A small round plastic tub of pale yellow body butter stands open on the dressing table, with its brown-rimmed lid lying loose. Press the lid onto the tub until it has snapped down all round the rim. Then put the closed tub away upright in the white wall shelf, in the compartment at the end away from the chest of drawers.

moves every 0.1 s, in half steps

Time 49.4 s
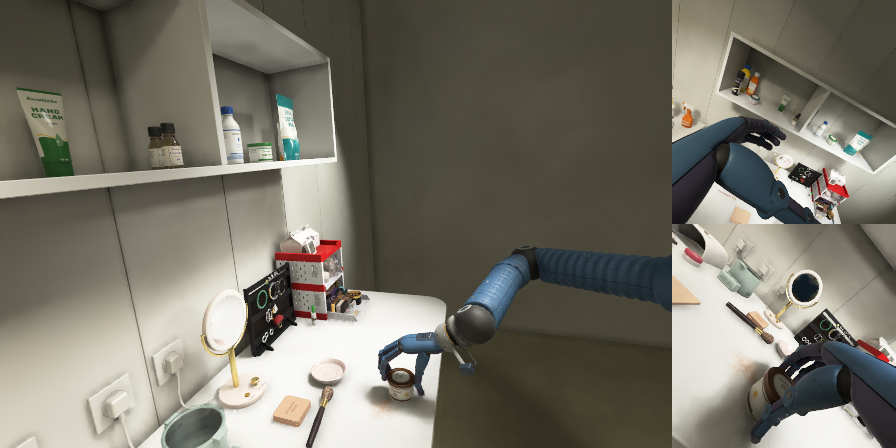C512 R528641428469594511411467531078t515496642i523588642m506589642r489584638e651598507 L548443329492534594599493511116t515527639i523389642m506389642r489389637e544516209

R500468500e508526488 L508470497e479492527
R503456500e510520485 L510458498502500501500e481480525
R504448498e510512482 L508452499e485472524
R503442500502500501500e507506482 L506444500e485466527
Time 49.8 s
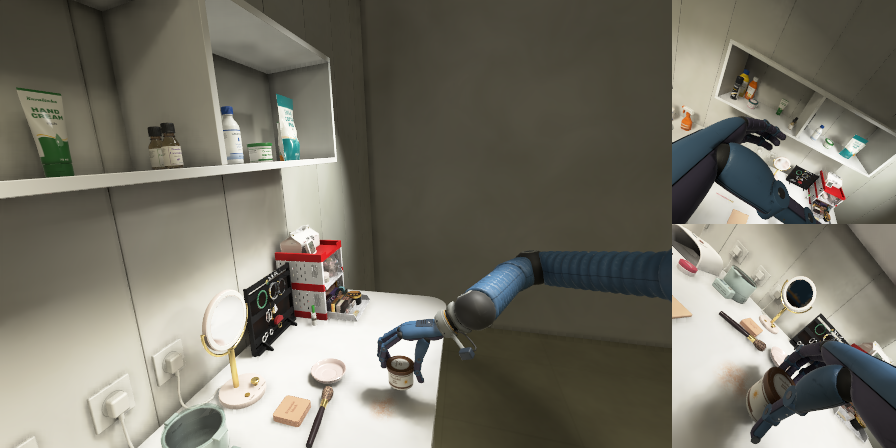C512 R528631428469594510411467531078t515496642i523588642m506589642r489584638e653601504 L550434329492533594599494510116t515527639i523389642m506389642r489389637e541511214

R501446498e504498483 L503448500e489466525
R500454500e505492485 L500454500e491470516
R500456500e505488485 L498456499e492470512
R501456498e505486485 L501458498e494470510
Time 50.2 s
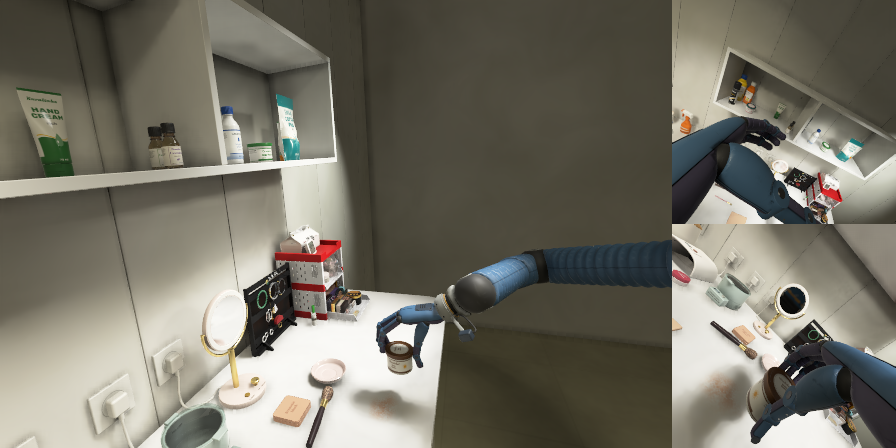C512 R528621429469594511411467531078t515496642i523588642m506589642r489584638e654599501 L549424329492534594599493510116t515527639i523389642m506389642r489389637e539503218

R503456497e505486485 L503456500e494468510
R504456498e505484485 L501456498e494468510
R503454500e505482485 L501456498e494468510
R501454498e503484484 L500454500e494468513
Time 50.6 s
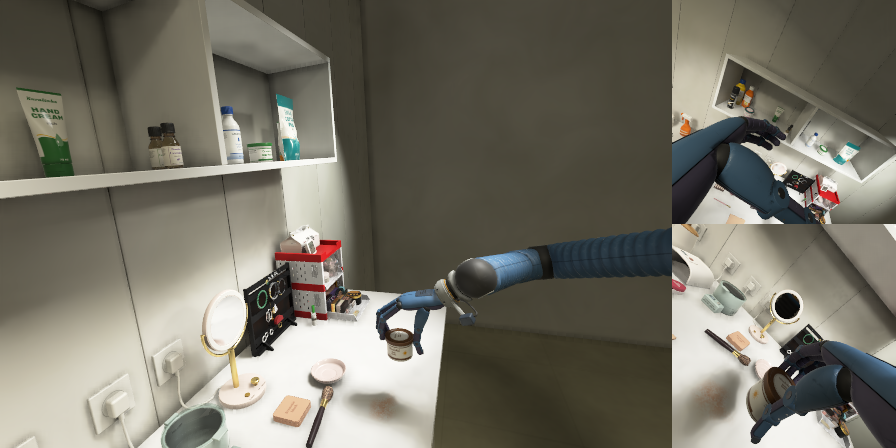C512 R528612429468594511411467531078t515496642i523588642m506589642r489584638e656595498 L549415329492534594599493510116t515527639i523389642m506389642r489389637e539495220

R501454498e503484484 L500454500e494468513
R501456498e503486484 L500456500e494468513
R502456501t500508502e503488484 L502458501e492470512
R503460500e502490483 L502460501e492472512
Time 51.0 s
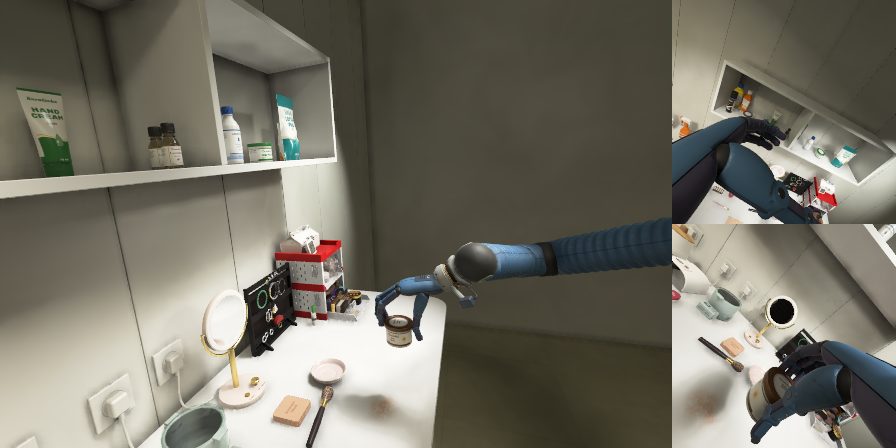C512 R528604429469594511411467531078t515495642i523588642m506589642r489584638e657592495 L549406329492534594599493510116t515527639i523389642m506389642r489389637e538487223

R503462497e501494480 L501460498e493474515
R501462498500500500500e501500477 L501462498e490476518
R503468500e504504474 L500468500e488480516
R503480500e505514473 L500480500e487490515
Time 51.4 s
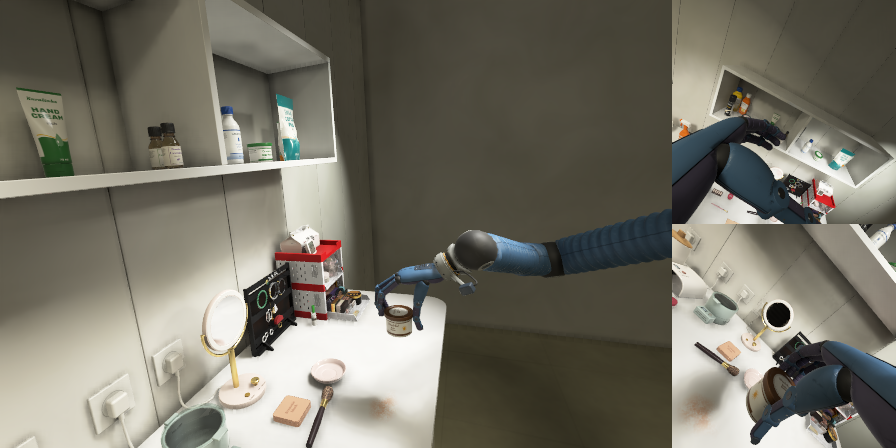C512 R528597429469594511411467531078t515495642i523588642m506589642r489584638e658591491 L548399329492534594599493510116t515527639i523389642m506389642r489389637e536481226

R501490498500500500500e503524476 L500492500498500499500e487502515
hold
L503496500500500500500
hold
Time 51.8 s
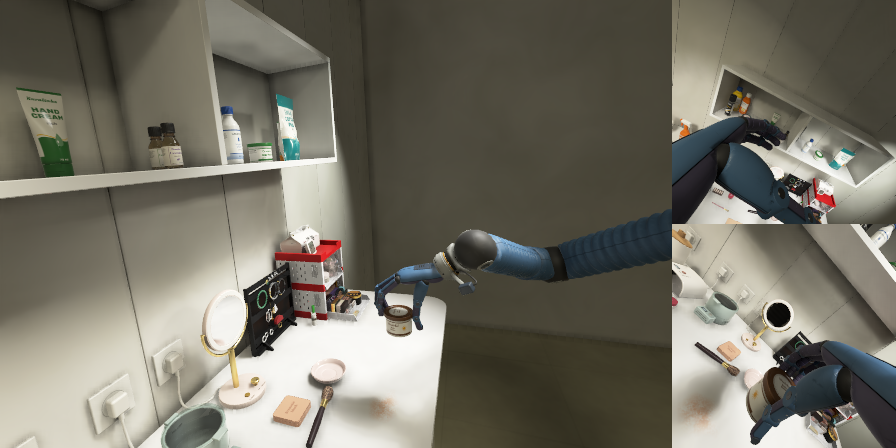C512 R528597429469595511411467531078t515495642i523588642m506589642r489584638e659594488 L548399330493534594599493510116t515527639i523389642m506389642r489389637e535481228

L505494497
hold
hold
R498474499
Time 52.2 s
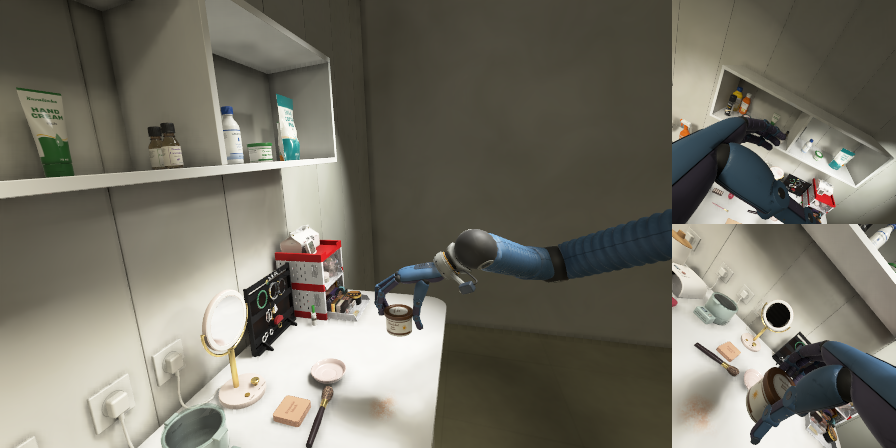C512 R528597429469594511411467531078t515495642i523588642m506589642r489584638e659594488 L548399329493534594599493510116t515527639i523389642m506389642r489389637e535481228

R494452498
R488424495
R483406496 L504496498
R477394493e436458497
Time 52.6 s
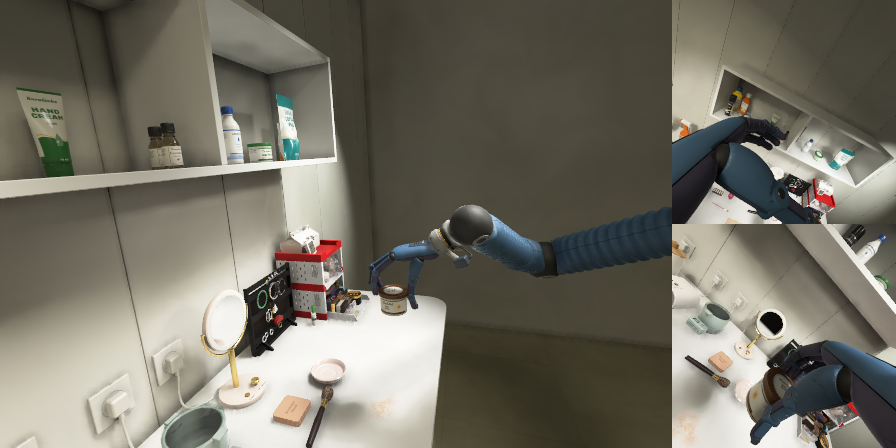C512 R524581428469594511411467531078t515495642i523588642m506589642r489584638e651589488 L548399330493534594599493510116t515527639i523389642m506389642r489389637e535481228

R473390492e430456492
R465388491t500508502i500493500m500496500e425452488
R460390491e422450483
R455394490e422448480
